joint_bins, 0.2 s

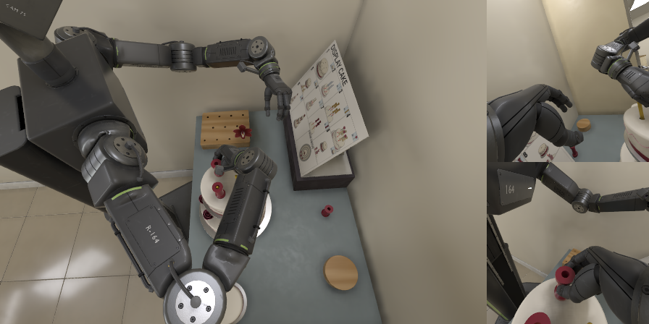R joints 35 86 -49 131 124 -63 -30, 268 -211 325, -51 17 -84, 33 94 -1, 15, tips 13 25 104, 20 51 105, 5 52 105, -8 34 50, -17 32 46. L joints 59 2 -52 68 104 -64 -33, 488 -175 382, -39 -52 -76, -19 86 -48, 44, tips 13 -11 105, 20 -68 106, 5 -67 105, -8 -34 55, -18 -33 50. Torso joints 825. Base. Camera 221 -546 953, 17 43 -89, 87 -49 -7

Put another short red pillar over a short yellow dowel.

124 125 125 125 124 131 124 0 128 128 128 128 128 128 128 128 128 128 128 128 128 128 128 128 128 128 128 128 128 128 141 128 128 128 128 128 128 128 128 128 128 128 128 128 128 128 128 128 128 128
